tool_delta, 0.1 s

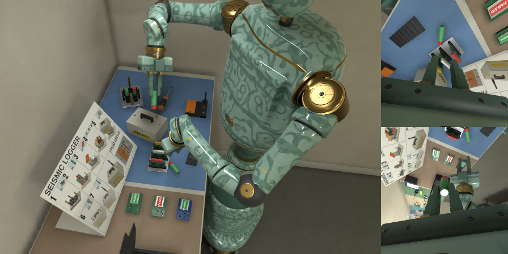R -96 647 725, -3 85 -52, 89 26 38, 17. L -24 873 634, -14 96 23, -85 0 -52, 25. Base. Camera 1040, 4 75 66, 100 -5 0

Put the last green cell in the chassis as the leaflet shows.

R500500500500500500494 L502488552499522492500 B500500500
